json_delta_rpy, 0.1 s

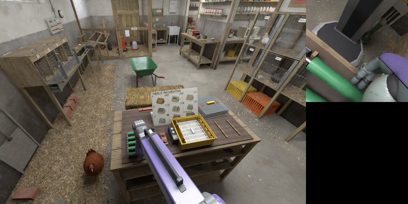R 494 75 893, 31 -3 -95, -95 10 -31, 32, tips 15 24 122, 24 71 123, 6 71 123, -9 32 78, -18 32 70. Base. Camera 38 146 1696, 75 -23 -62, -29 -96 0

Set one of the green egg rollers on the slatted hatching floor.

{"arm": {"grip": 0.25, "thumb": {"thumb_x": 0.0, "thumb_y": 2.0, "thumb_z": 0.0}, "index": {"index_x": 0.0, "index_y": -1.5, "index_z": 0.0}, "middle": {"middle_x": 0.0, "middle_y": -2.0, "middle_z": 0.0}}}
